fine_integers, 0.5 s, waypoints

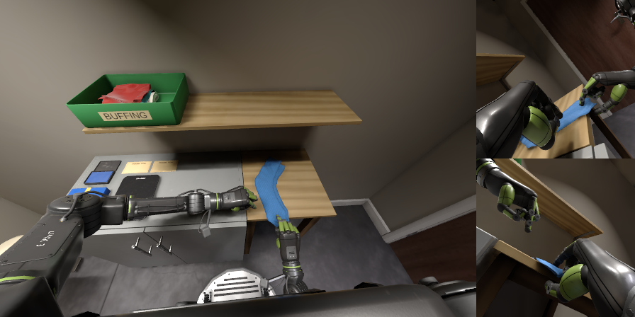R 324 -183 793, 93 2 -37, 37 -6 93, 16, tips 15 25 124, 15 69 126, 6 43 74, -10 41 66, -21 39 60. L 368 -90 857, 7 -68 -73, -5 73 -69, 0, tips 21 -44 80, 18 -46 124, 6 -43 74, -10 -40 66, -22 -38 60. Base. Camera 100 -7 1442, 67 -5 -74, -8 -100 0
32405,-18337,79349,15249,14579,10573,1589,1493,2532,12404,1543,6907,12555,618,4334,7364,-991,4076,6614,-2111,3904,5970,36809,-9016,85726,-1137,28788,-11436,0,2084,-4395,8023,1762,-4612,12397,598,-4345,7414,-1013,-4031,6623,-2195,-3838,6017,0,0,0

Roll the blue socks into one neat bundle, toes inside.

32405,-18337,79549,15075,14428,10699,400,1526,3372,12339,1545,5752,12386,614,4337,7275,-1001,3998,6551,-2055,3899,5888,36832,-8990,85725,-1218,28759,-11449,0,2133,-4464,8078,1737,-4721,12493,590,-4365,7387,-1009,-4040,6647,-2185,-3840,6009,-4,5,0
